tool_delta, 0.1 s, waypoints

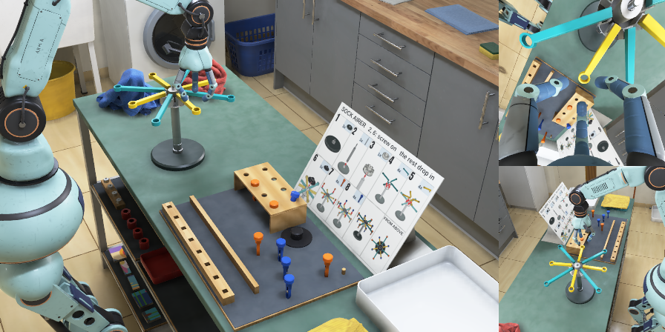R -150 871 1640, -6 100 4, 83 3 56, 47, tips 0 -31 147, 27 16 147, -27 15 146. Base. Camera 1158, 0 56 83, 100 0 0

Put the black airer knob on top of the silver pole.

R500500500500500500501t500500500i501499500m500500500 B500455500
